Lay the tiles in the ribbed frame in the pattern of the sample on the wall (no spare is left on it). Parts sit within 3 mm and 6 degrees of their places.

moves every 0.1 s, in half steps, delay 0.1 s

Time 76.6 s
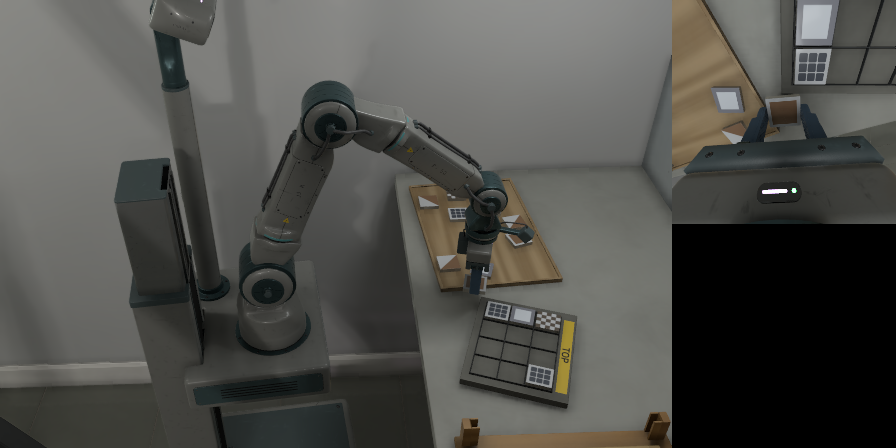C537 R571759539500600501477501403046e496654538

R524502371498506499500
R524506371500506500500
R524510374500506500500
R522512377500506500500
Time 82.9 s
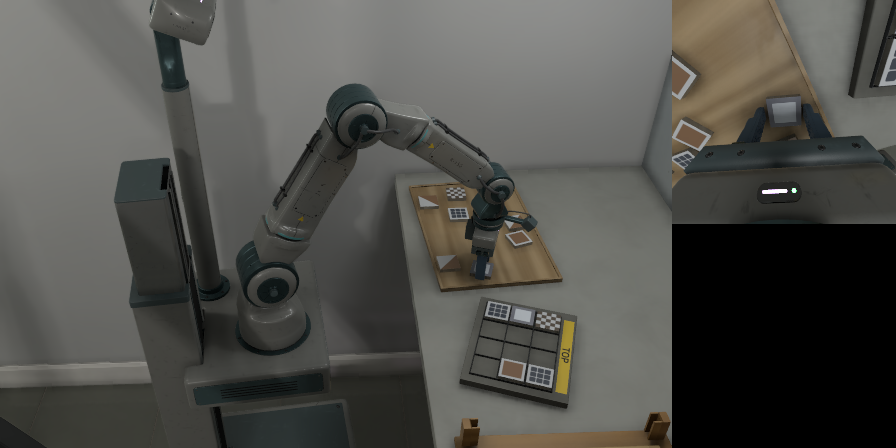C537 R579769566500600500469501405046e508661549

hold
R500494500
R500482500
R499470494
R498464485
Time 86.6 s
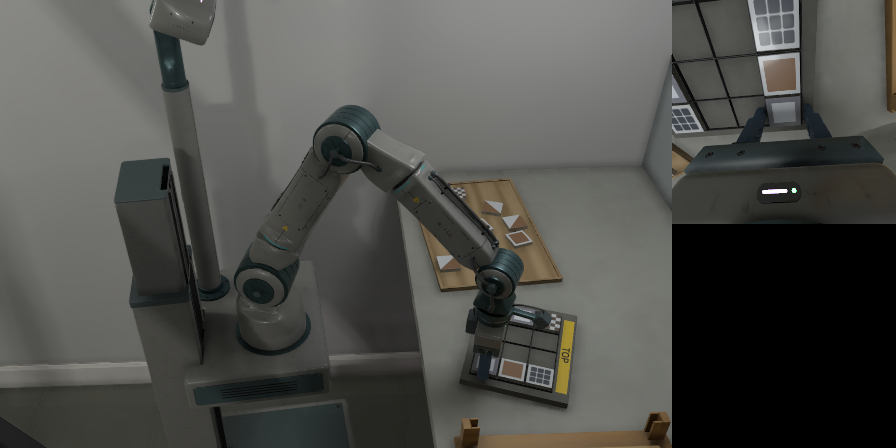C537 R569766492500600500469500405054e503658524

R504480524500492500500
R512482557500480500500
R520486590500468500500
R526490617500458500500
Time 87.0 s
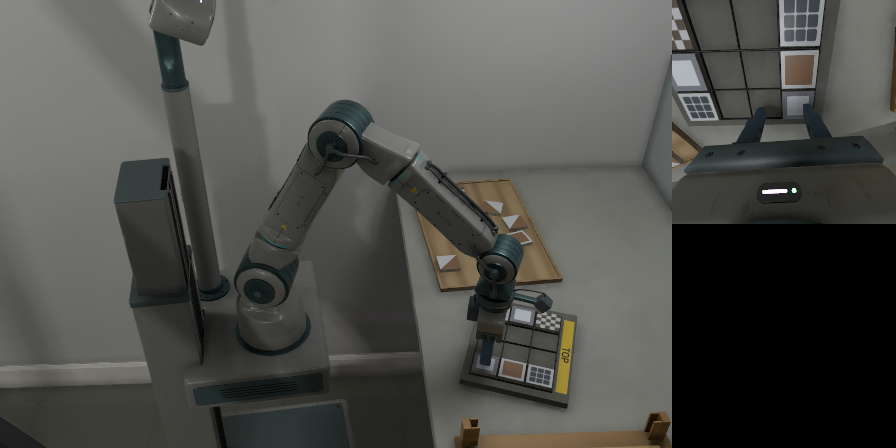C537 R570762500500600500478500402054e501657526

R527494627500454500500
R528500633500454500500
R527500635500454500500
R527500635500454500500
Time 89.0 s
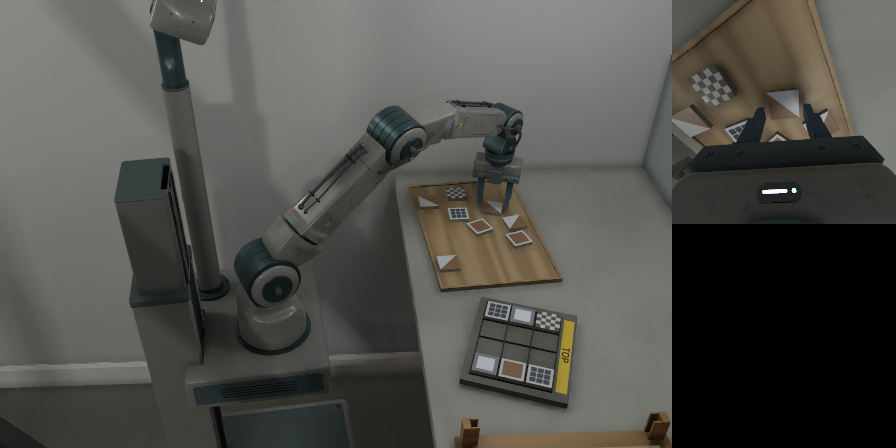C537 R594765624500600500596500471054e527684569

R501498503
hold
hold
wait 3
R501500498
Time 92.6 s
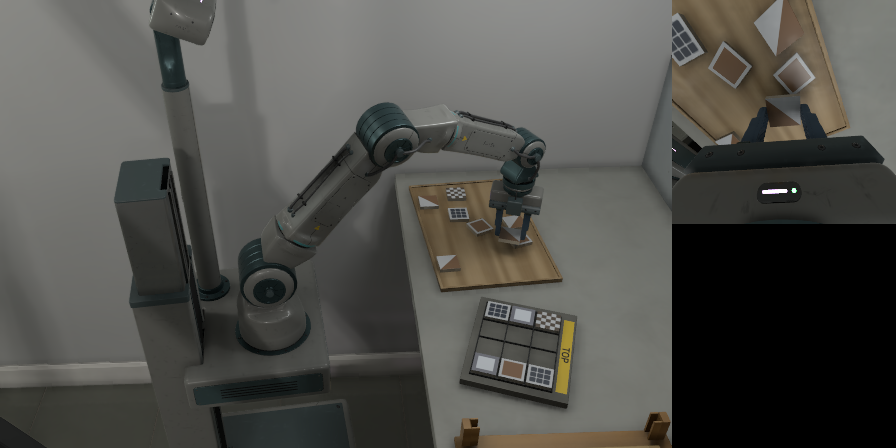C537 R597759580500600500596500471046e521670547

R507500368
R506500369
R506500369
R506500369
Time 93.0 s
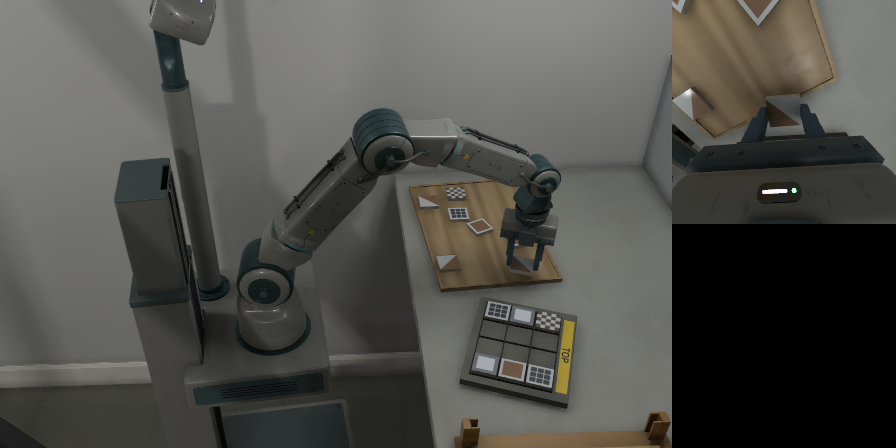C537 R598759554500600500595500470046e519667535

R506506369498502499500
R506510369
R504512376
R505510393
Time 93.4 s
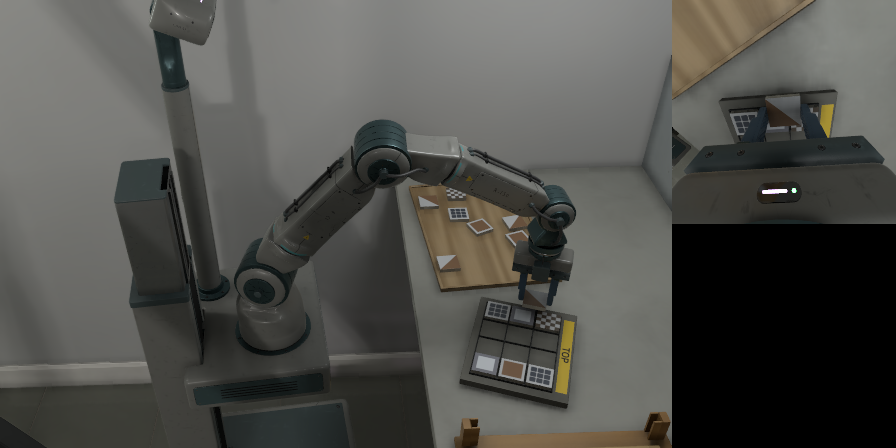C537 R600760527501600499595499469046e519668525

R505510416
R502506447
R501502472
R499500490500502500500
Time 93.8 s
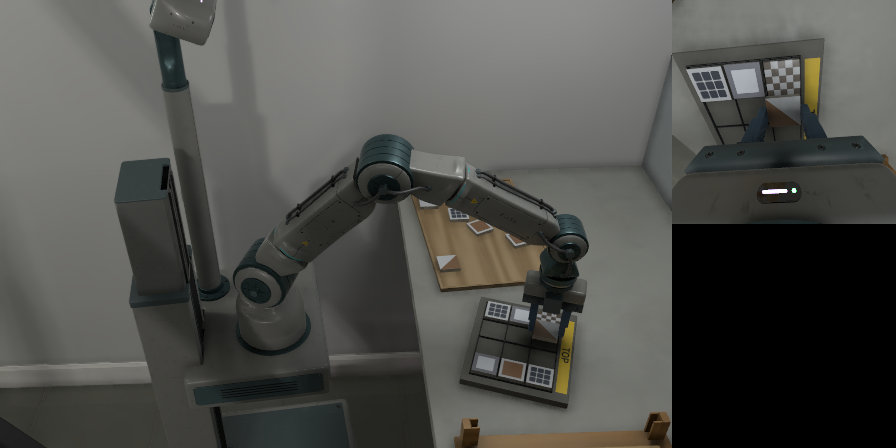C537 R601762509501600499595499469046e520670518

hold
R500500500
hold
hold
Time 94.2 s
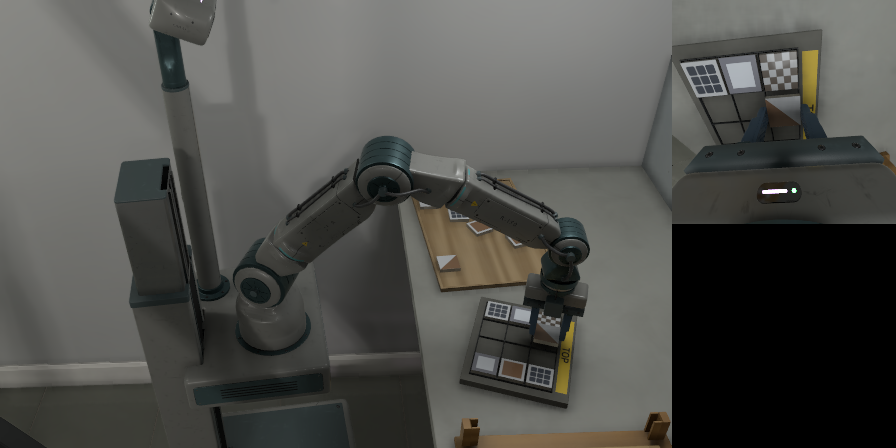C537 R601762508501600499595499469046e520670517

hold
R499506502
R499514502
R500518500
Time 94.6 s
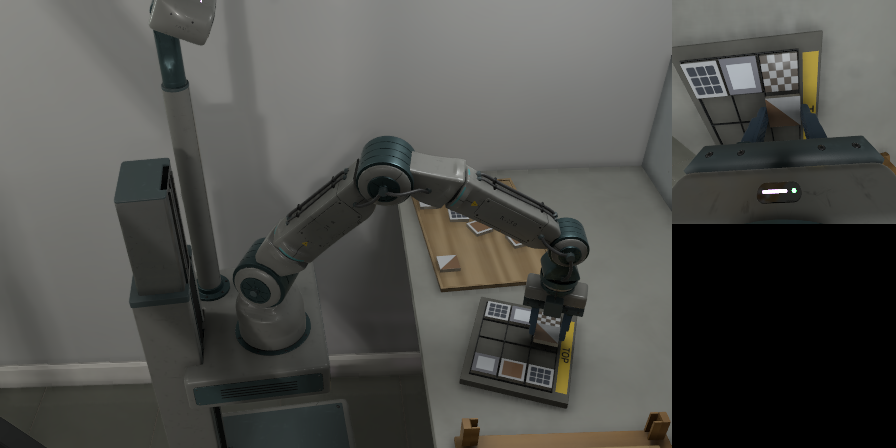C537 R601763508501600499595499469046e520670517

R500518500
R500512500
R500508500
hold
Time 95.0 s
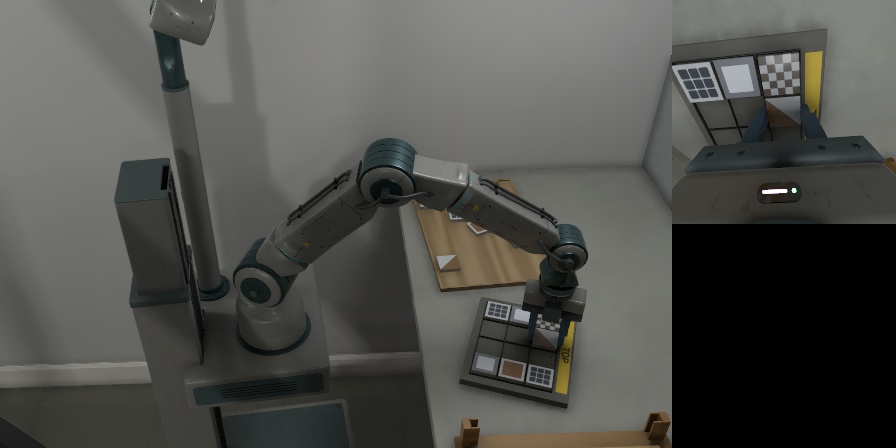C537 R601766508500600499595499469046e521671517

hold
R500500500500500500510
R500500500500500500508
hold
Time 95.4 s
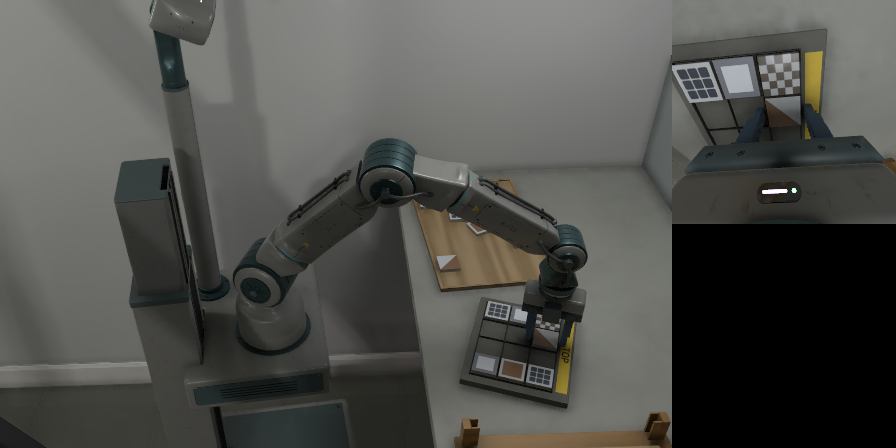C537 R601767508501600500595499469056e521671517

hold
hold
R500494500
R499488502
R496480510500502500500
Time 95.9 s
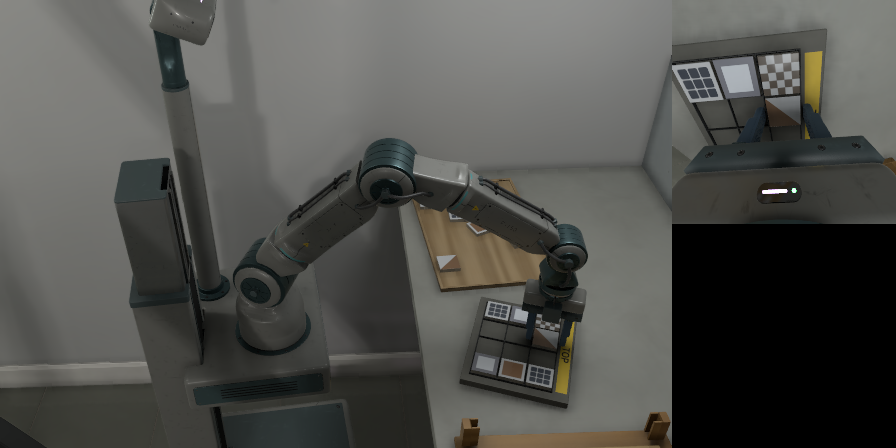C537 R601766508501600499595499469054e521671517

R491478523500506500500
R481482554500516500500
R471486585500524500500
R461490612500530500500
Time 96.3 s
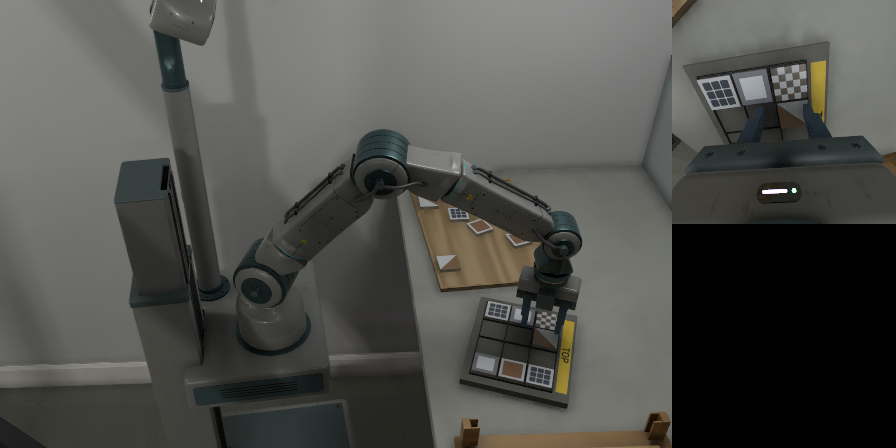C537 R598762515501600500592499462054e518668520

R455494622499534502500
R453498626499536502500
R454500627500536500500
R455500625502534501500
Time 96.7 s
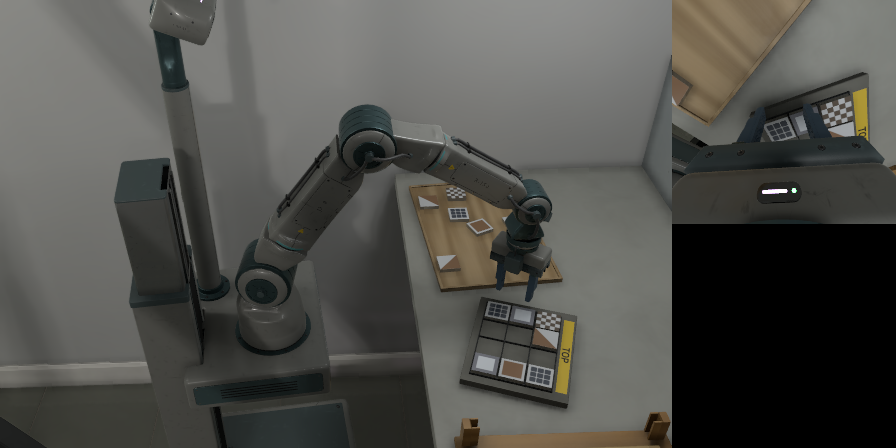C537 R589761540500600499581499441054e512663531

R455500625502534501500
R454500627502536501500
R454500627500536500500
R455500625500536500500
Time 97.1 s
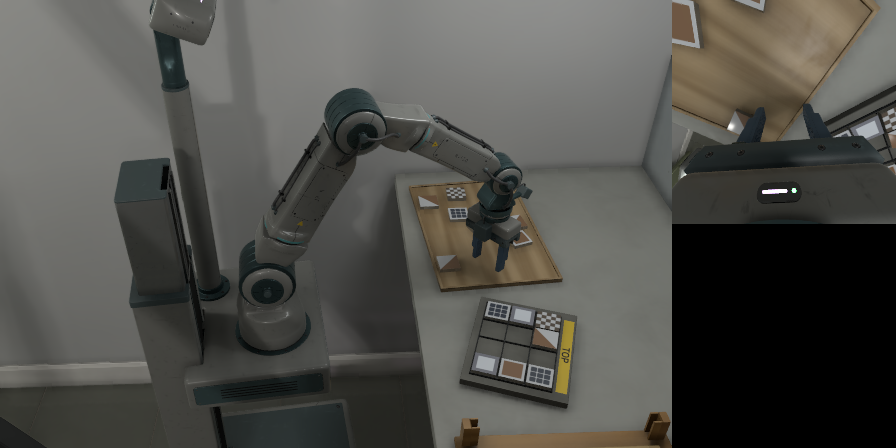C537 R579761566500600500564500423054e507660541

R457500626500536500500
R455500625500536500500
R455500625500536500500
R455504625502536501500
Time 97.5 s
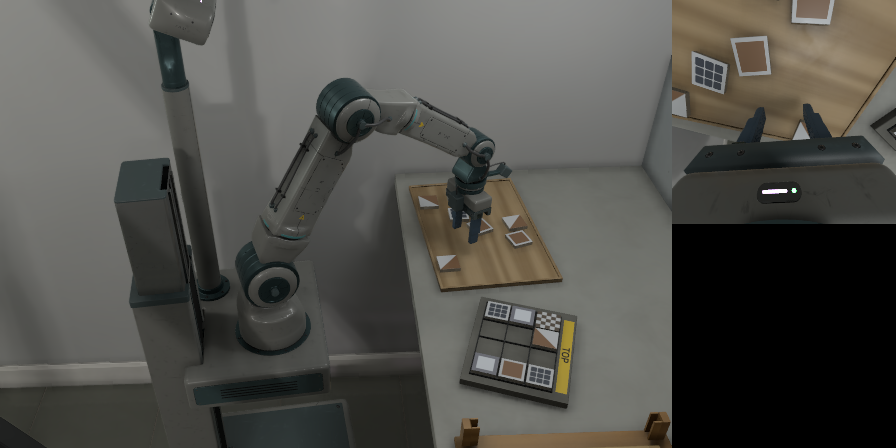C537 R569761594500600499540499408054e503660554

R456508628502536501500
R457512626500534500500
R458514620501534498500
R463514602501530498500
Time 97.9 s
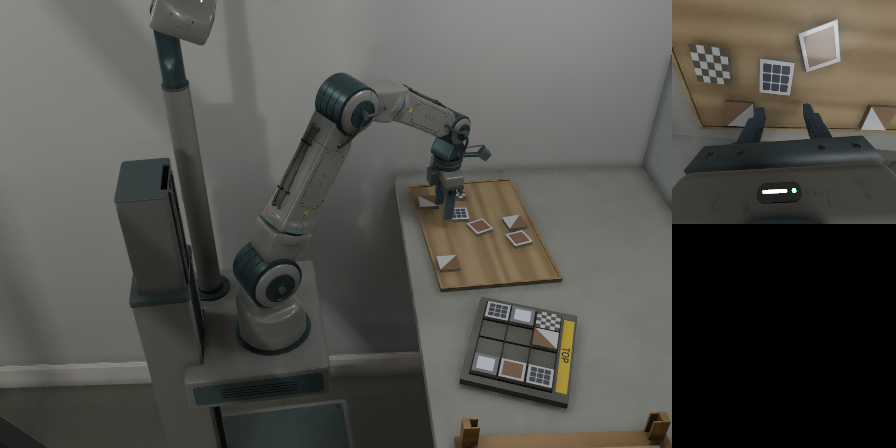C537 R560763617500600500519500402054e503662563

R470512578500524500500
R483506551500514500500
R490502527
R497500508503502499500
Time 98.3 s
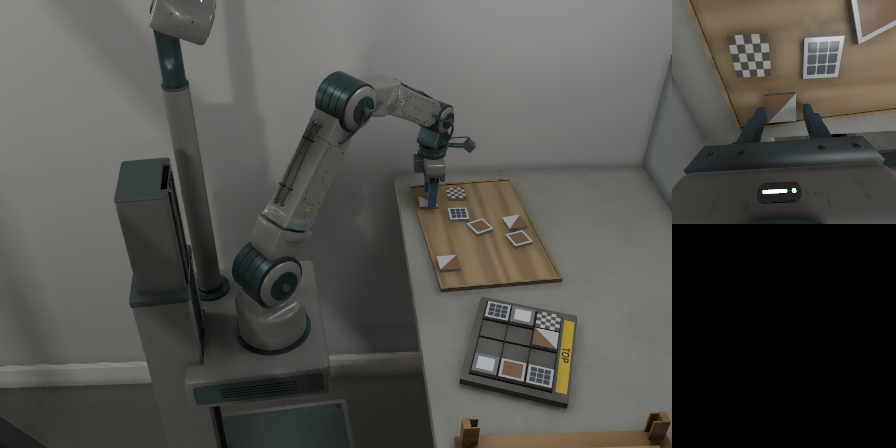C537 R555765631500600500505500400054e503666573

R499500502
hold
hold
R501510498
R501520498
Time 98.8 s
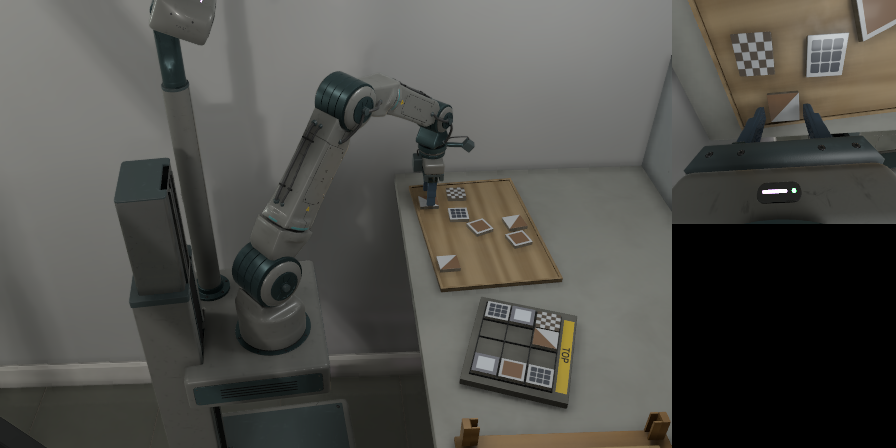C537 R555765632500600501504501400054e502666573

R501522498
R500514500
R500506500
hold
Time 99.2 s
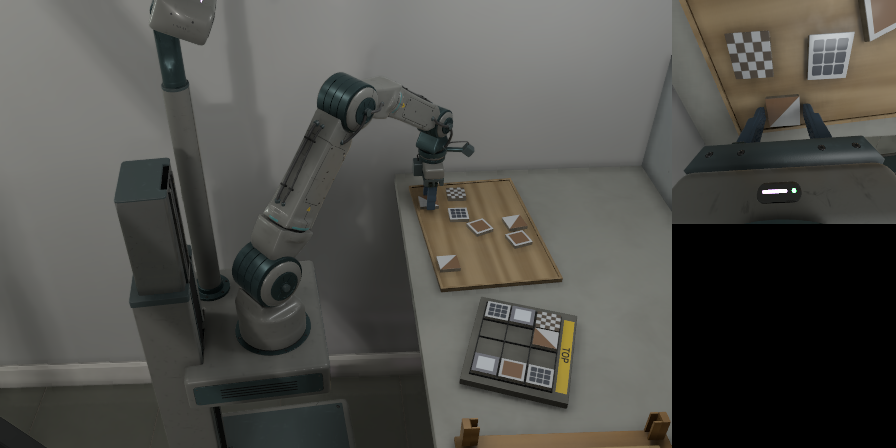C537 R555769632500600501504501400054e504667574

hold
R500500500500500500488
hold
hold
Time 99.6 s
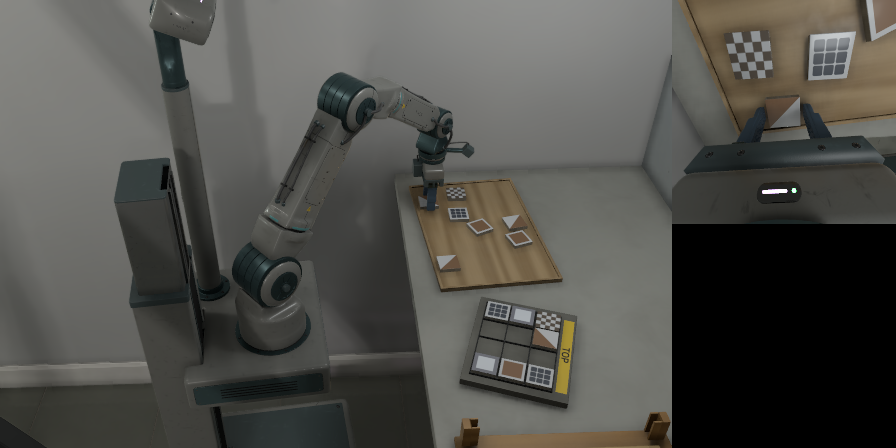C537 R555769632500600501504501400046e504667574

hold
R500498500
R500488500
R501476498
R502466489500498500500
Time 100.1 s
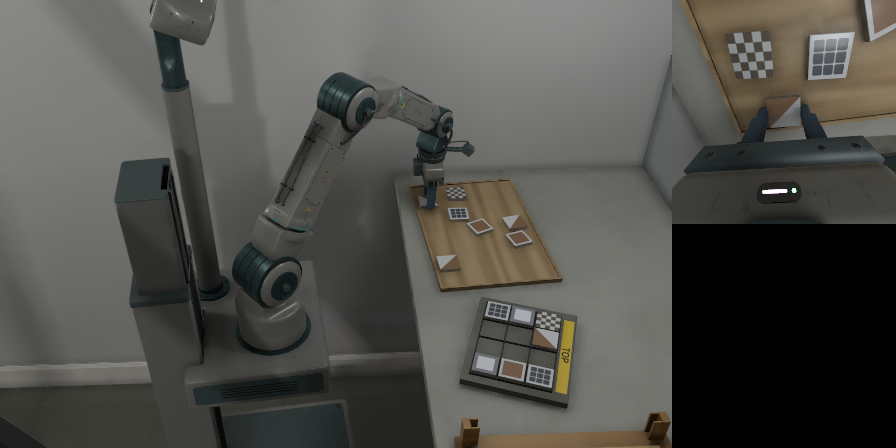C537 R555768632500600501505501400046e503667574

R506464475500494500500
R515466446500486500500
R525474414499478502500
R534482389499472502500
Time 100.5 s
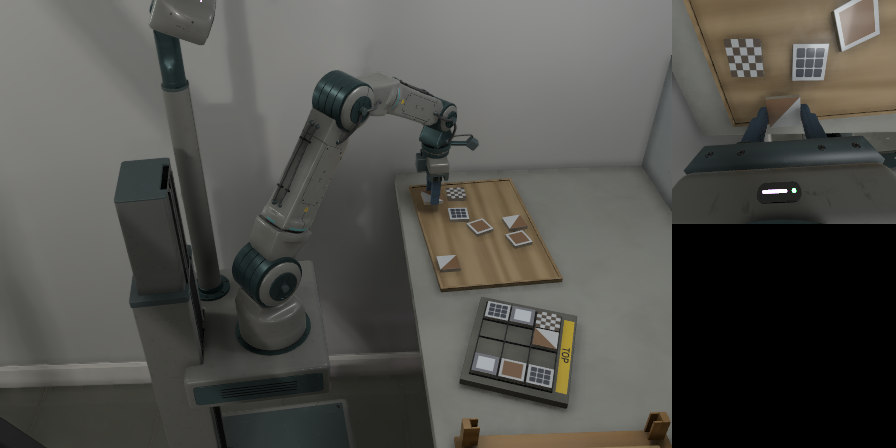C537 R558760622500600501514500401046e501662567

R535492378499470502500
R536496374500468500500
R538498375500468500500
R538498375500468500500
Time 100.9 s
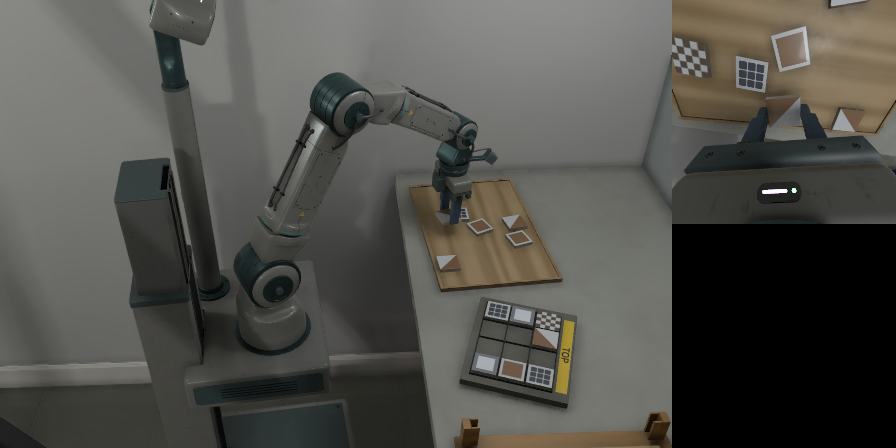C537 R565759600500600501532501405046e501659557

R536500374500468500500
R536500374498468499500
R536500374498468499500
R538500375500468500500
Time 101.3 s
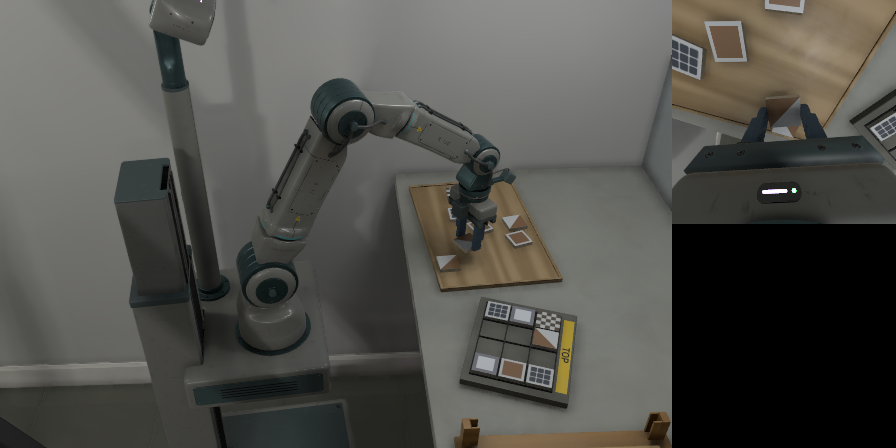C537 R572759575500600500552500415046e501657547

R538500375500468500500
R538500375500468500500
R538500375498468499500
R538498375498468499500
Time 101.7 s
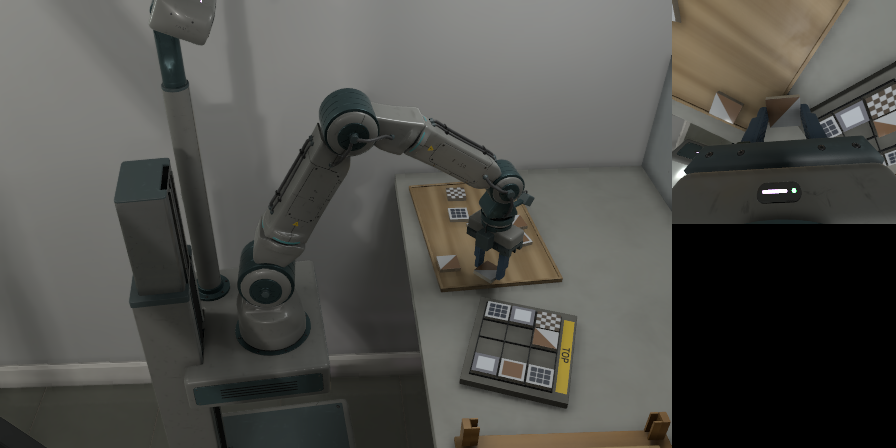C537 R581759549500600500570500429046e504658538

R538498375498468499500
R536504374500468500500
R536508374500468500500
R536510377500468500500
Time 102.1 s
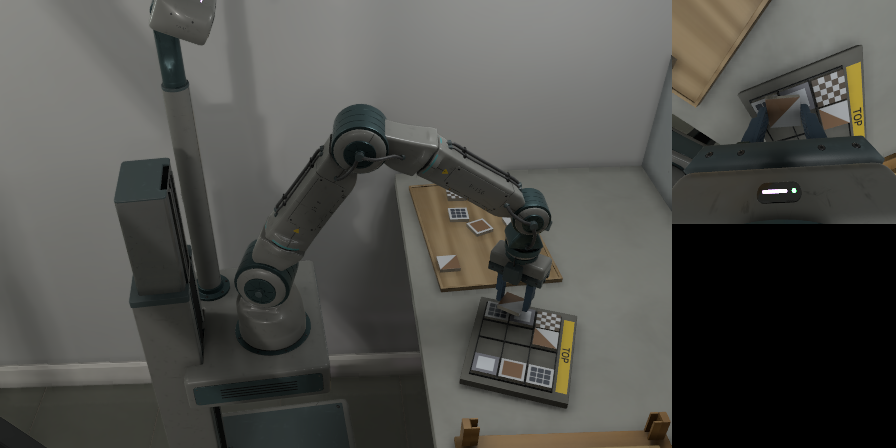C537 R590760520500600500586500449046e511662526

R536512381498468499500
R531512397498472499500
R523510420500480500500
R516504451500488500500
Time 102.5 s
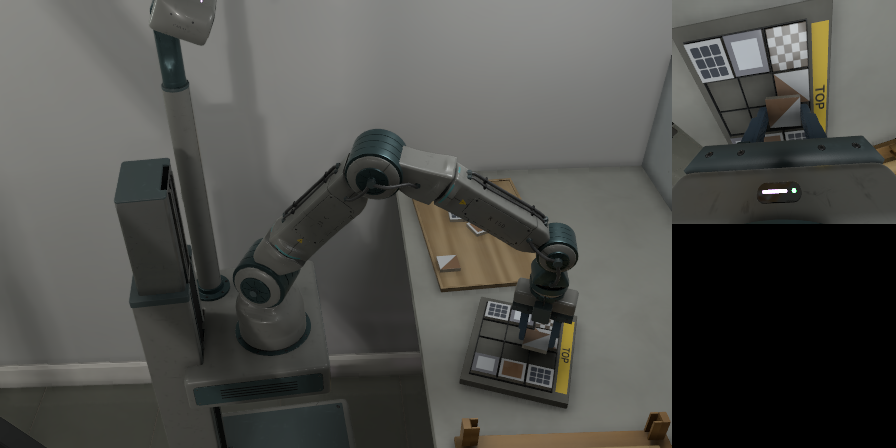C537 R596762501500600499594500465046e516667517

R509502475498494499500
R503500492498496499500
hold
hold
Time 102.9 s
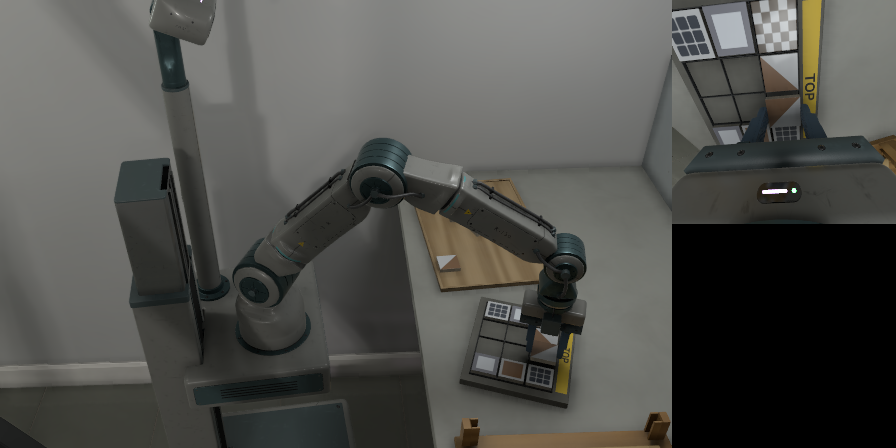C537 R597762496500600499595499469046e518669514

hold
R500506500
R498514499
R497520501
R499518502
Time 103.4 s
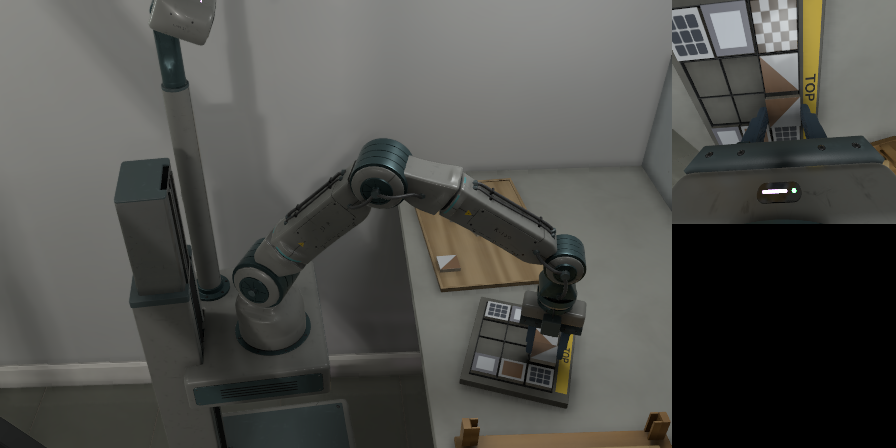C537 R597763496500600499595499469046e518670514

R500512500
R500508500
hold
hold
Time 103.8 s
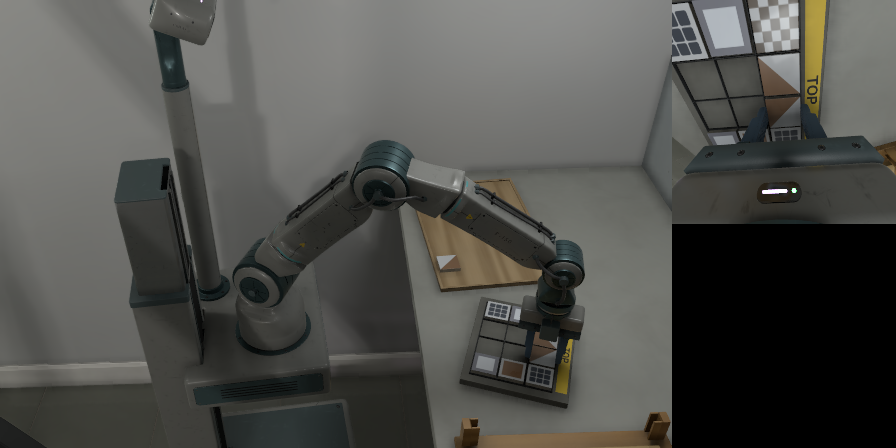C537 R597766496500600499595499469046e519670514

hold
R500500500500500500510
R500500500500500500508
hold
hold
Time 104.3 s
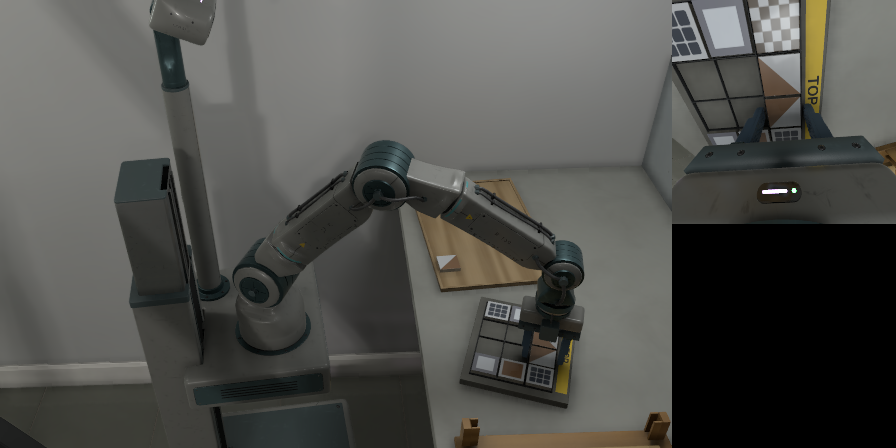C537 R597766496500600499595499469056e519670514

R500496500
R500490500
R501484506
R502480513500498500500
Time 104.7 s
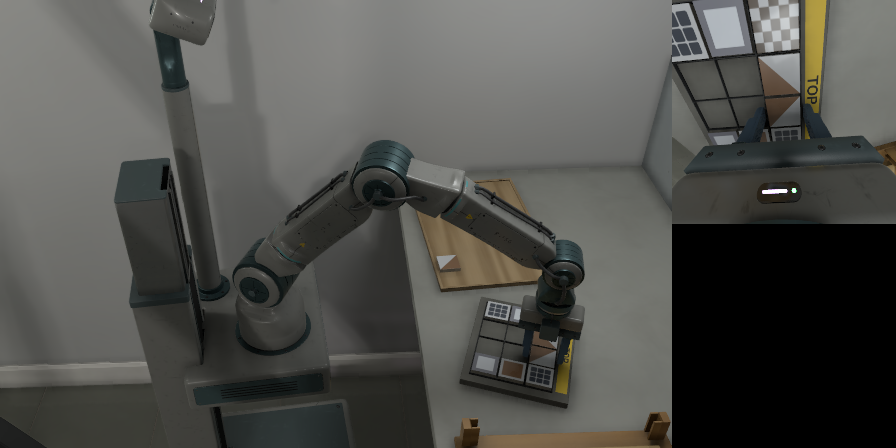C537 R597766496500600499595499469054e519670514

R503480537500492500500
R506482570500486500500
R510488598500480500500
R511494615500478500500
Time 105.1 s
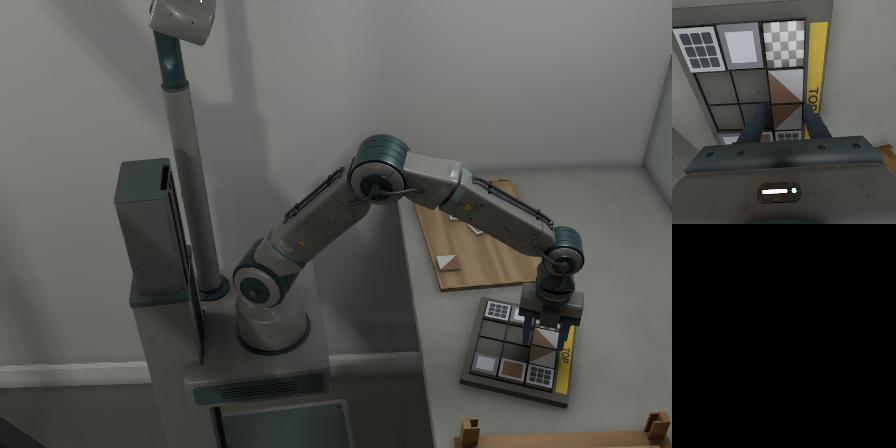C537 R598762503501600499596499474054e517668517

R511498620500476500500
R510498624500476500500
R511500622500476500500
R513500623502476501500
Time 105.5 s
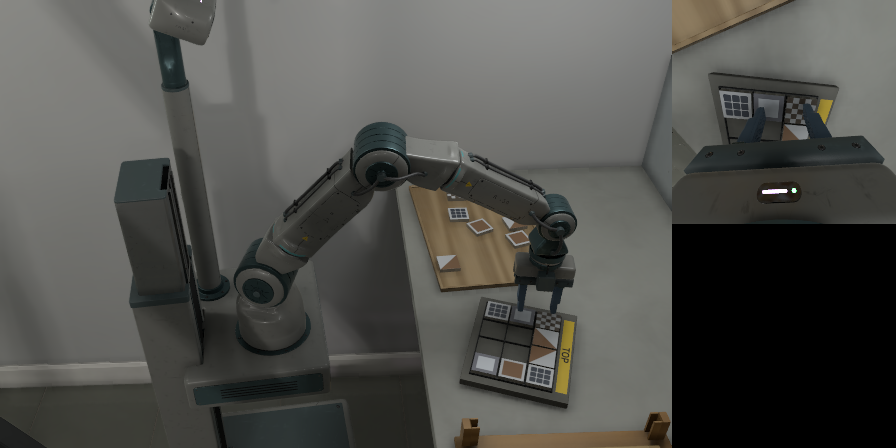C537 R599761527501600499599499490054e518668525

R513500623502476501500
R511500622500476500500
R511504622500476500500
R513506623501476498500
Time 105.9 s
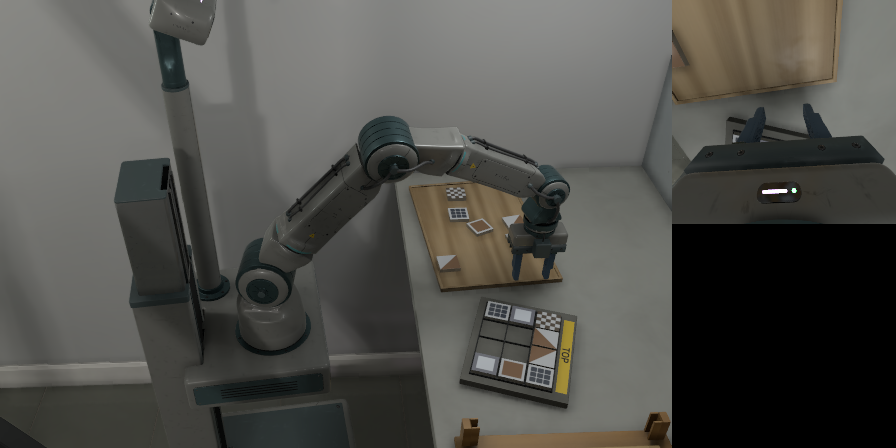C537 R601761553500600499600500507054e522670534

R512512621500476500500
R511514620500476500500
R510516610500478500500
R508514590501482498500
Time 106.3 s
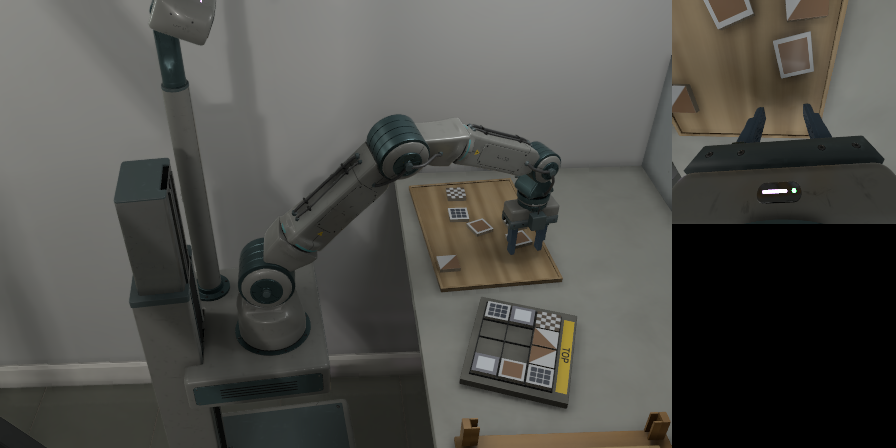C537 R604763580500600499597500526054e529677547

R506508563501488498500
R504504535
R501502517500496500500
hold
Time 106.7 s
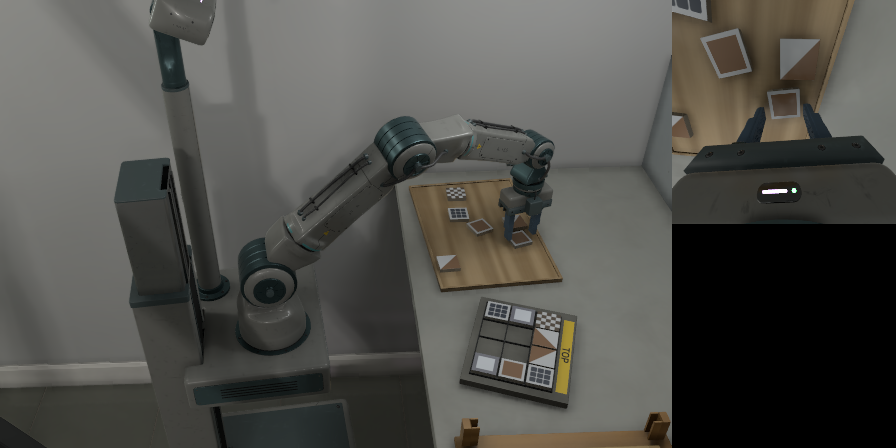C537 R604765592501600499595499533054e531680551

hold
hold
R501508498
R501518498
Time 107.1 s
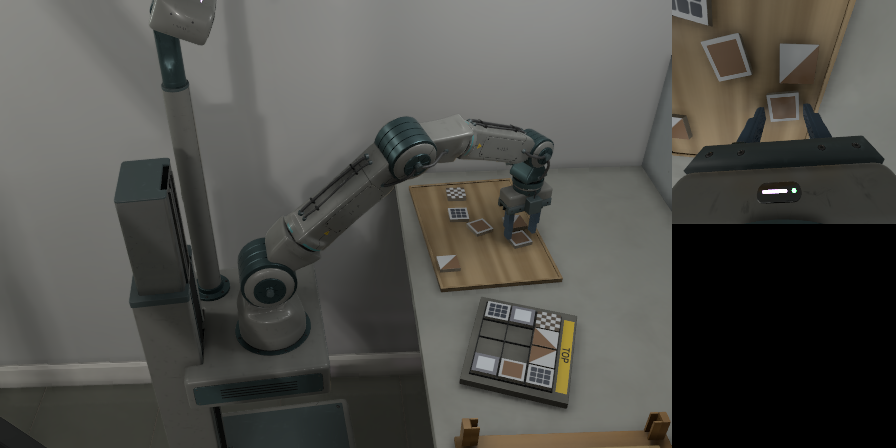C537 R604765592501600499594499534054e531680551

R499522497
R500516500
hold
R500502500
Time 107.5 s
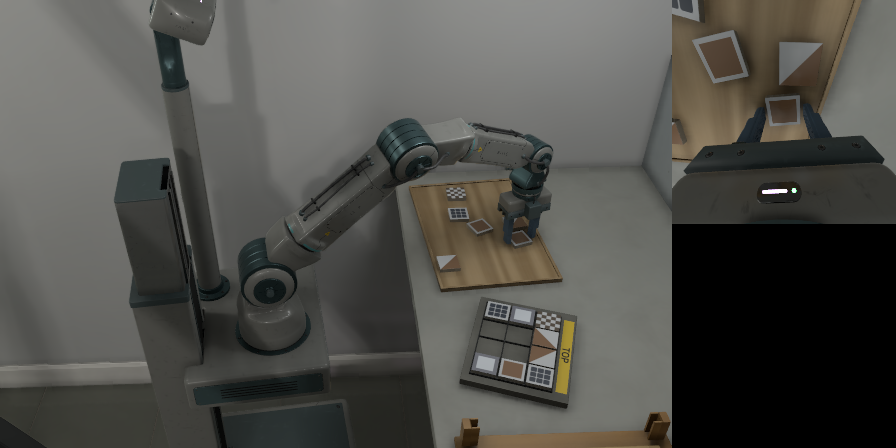C537 R605769592501600499594499534054e532681551

hold
hold
R500500500502500501488
hold
R500500500500500500500
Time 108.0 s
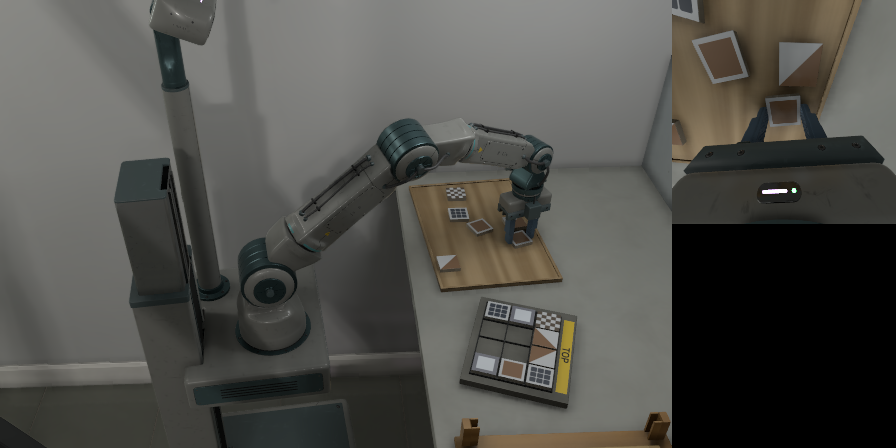C537 R605769592501600500594499533046e532681551

hold
R500494500
R498484499
R499470494500502500500
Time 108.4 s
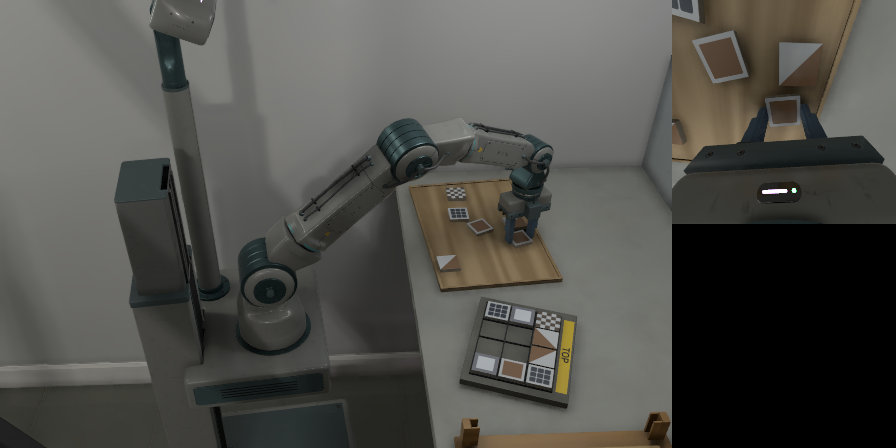C537 R605768592501600500594499534046e532681551

R496462488500504500500
R488464467500508500500
R475470438500516500500
R466478411500522500500
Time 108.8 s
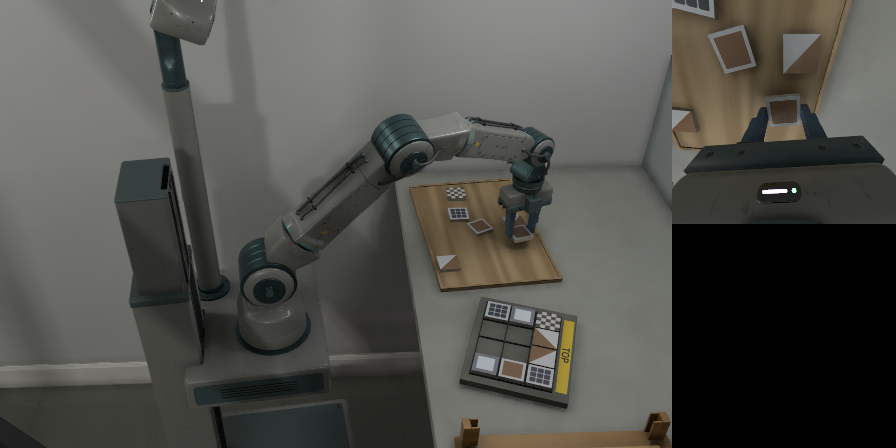C537 R603762588501600500595499530046e529678549

R461486396500526500500
R458494389499528502500
R456496388499528502500
R456498388500528500500
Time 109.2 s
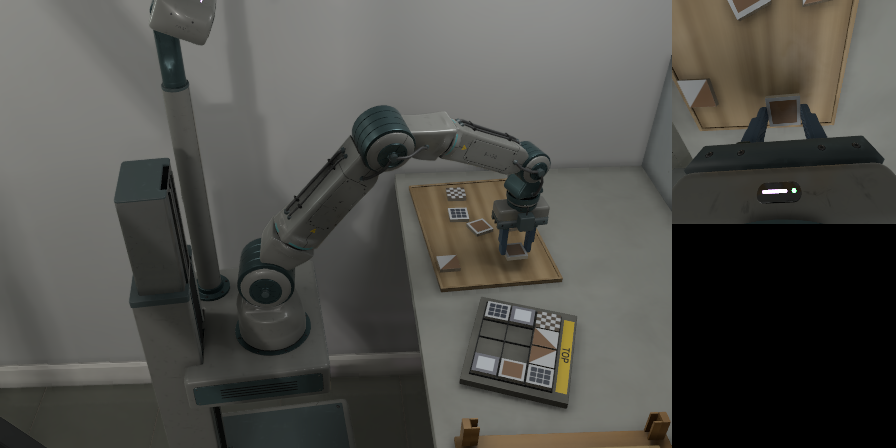C537 R595759567501600499599499512046e520668540

R456498388500528500500
R456502388499528502500
R455504390499528502500
R455508390500528500500
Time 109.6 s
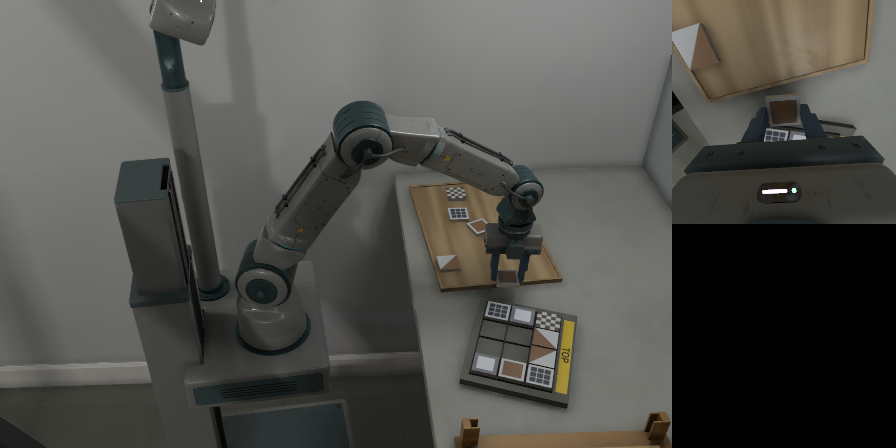C537 R587759544500600499600500492046e510661532

R459510392498526499500
R462512401499524502500
R468510419499520502500
R478506441500514500500
